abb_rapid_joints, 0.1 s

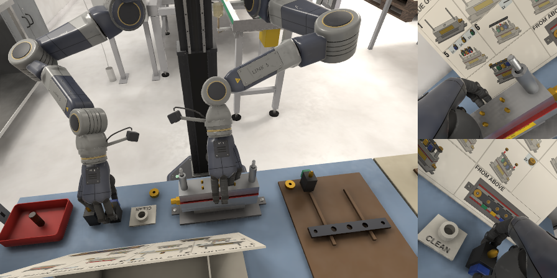R joints 68 71 -107 97 40 -47 49, 521 -285 890, 2 0 -100, 100 0 2, 40, tips 15 19 124, 24 74 125, 7 74 125, -10 40 61, -21 39 55. L joints 14 86 -107 89 46 -69 90, 531 -2 945, 1 0 -100, -100 0 -1, 62, tips 14 -9 124, 24 -86 126, 6 -86 125, -10 -42 59, -22 -40 53. Torso joints 633. Base. Camera 920 -44 1483, -72 5 -69, 11 99 -4
T_ROB_R: MoveAbsJ [67.6,71.1,-107.2,97.0,39.8,-47.2,49.1], vmax, fine, tool0;
T_ROB_R: g_MoveTo 40.3;
T_ROB_R: Set_thumb [15.3,18.7,124.2];
T_ROB_R: Set_index [24.1,74.0,125.3];
T_ROB_R: Set_middle [6.9,74.1,125.4];
T_ROB_R: Set_ring [-9.9,40.1,61.0];
T_ROB_R: Set_little [-20.7,39.5,55.2];
T_ROB_L: MoveAbsJ [13.5,86.1,-107.0,89.2,46.4,-68.6,90.4], vmax, fine, tool0;
T_ROB_L: g_MoveTo 62.1;
T_ROB_L: Set_thumb [14.5,-8.5,124.3];
T_ROB_L: Set_index [23.7,-85.6,125.7];
T_ROB_L: Set_middle [5.6,-85.6,125.4];
T_ROB_L: Set_ring [-10.4,-41.6,58.5];
T_ROB_L: Set_little [-21.7,-40.4,53.1];
Set_torso [632.9];
Set_base [0.0,0.0,0.0];

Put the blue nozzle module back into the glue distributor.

T_ROB_R: MoveAbsJ [67.7,71.3,-107.1,97.2,40.0,-47.4,49.1], vmax, fine, tool0;
T_ROB_R: g_MoveTo 25.5;
T_ROB_R: Set_thumb [17.3,45.2,117.2];
T_ROB_R: Set_index [22.6,60.4,122.5];
T_ROB_R: Set_middle [6.3,60.5,121.4];
T_ROB_R: Set_ring [-9.9,40.1,58.7];
T_ROB_R: Set_little [-20.6,39.5,53.7];
T_ROB_L: MoveAbsJ [13.7,86.3,-106.7,89.5,46.7,-68.9,90.2], vmax, fine, tool0;
T_ROB_L: g_MoveTo 61.4;
T_ROB_L: Set_thumb [14.9,-8.1,124.6];
T_ROB_L: Set_index [23.7,-84.4,125.7];
T_ROB_L: Set_middle [6.6,-84.5,125.8];
T_ROB_L: Set_ring [-10.5,-40.8,63.3];
T_ROB_L: Set_little [-20.9,-39.4,57.4];
